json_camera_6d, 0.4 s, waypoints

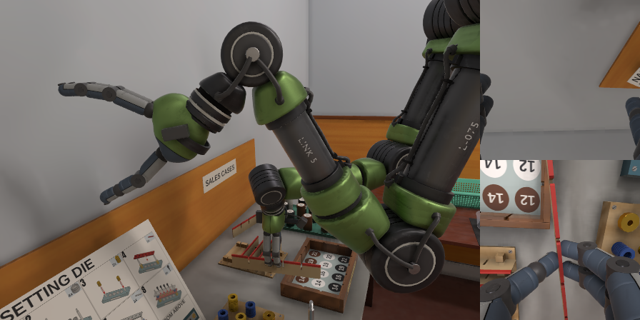R 91 263 832, 4 98 19, -31 19 -93, 0, tips 0 -8 145, 12 7 146, -12 7 146. L -193 -21 418, -98 19 3, 19 94 28, 126, tips 0 75 145, 12 -74 147, -12 -74 147. Base. Camera 604, -6 -96 -28
{"right": {"position": [0.091, 0.263, 0.832], "rotation": [0.951, 0.024, -0.308, -0.307, 0.192, -0.932], "gripper": 0.000, "thumb": [0.000, -0.008, 0.145], "index": [0.012, 0.007, 0.146], "middle": [-0.012, 0.007, 0.146]}, "left": {"position": [-0.193, -0.021, 0.418], "rotation": [-0.027, -0.275, 0.961, 0.187, 0.943, 0.275], "gripper": 0.126, "thumb": [0.000, 0.075, 0.145], "index": [0.012, -0.074, 0.147], "middle": [-0.012, -0.074, 0.147]}, "base": [0.000, 0.000, 0.000]}

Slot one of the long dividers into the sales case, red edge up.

{"right": {"position": [0.137, 0.246, 0.862], "rotation": [0.977, -0.122, 0.176, 0.195, 0.174, -0.965], "gripper": 0.000, "thumb": [0.000, 0.006, 0.138], "index": [0.012, -0.005, 0.141], "middle": [-0.012, -0.005, 0.141]}, "left": {"position": [-0.193, -0.021, 0.419], "rotation": [-0.027, -0.274, 0.961, 0.188, 0.943, 0.274], "gripper": 0.126, "thumb": [0.000, 0.075, 0.145], "index": [0.012, -0.074, 0.147], "middle": [-0.012, -0.074, 0.147]}, "base": [0.000, 0.000, 0.000]}
